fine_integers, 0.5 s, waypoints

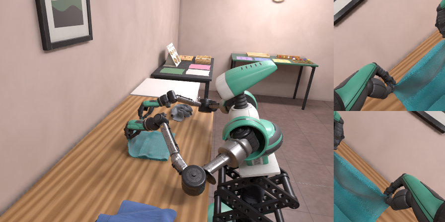R 663 -113 917, 43 12 -89, 86 23 45, 0, tips 15 38 125, 24 53 126, 9 53 126, -11 43 56, -22 42 51. L 651 140 918, 43 -6 -90, -89 14 -44, 0, tips 16 -39 125, 26 -51 126, 8 -51 126, -10 -43 56, -22 -42 51. Base. Camera 246 1204 1540, 18 -90 -39, -98 -21 3
66314,-11300,91692,17159,22331,5326,2,1524,3779,12490,2394,5286,12641,851,5276,12650,-1050,4280,5582,-2215,4203,5082,65082,14005,91778,-18267,21262,-4832,0,1601,-3871,12470,2571,-5140,12604,828,-5145,12556,-967,-4274,5595,-2183,-4167,5109,0,0,0

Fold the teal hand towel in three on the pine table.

66336,-11302,91654,17157,22336,5323,0,1688,6118,11534,2062,4004,12128,541,4033,11972,-1069,4281,5568,-2151,4148,5105,65077,14010,91762,-18267,21266,-4826,0,1729,-6067,11607,2082,-3896,12096,568,-4134,11992,-976,-4297,5578,-2150,-4169,5109,-7114,-452,0
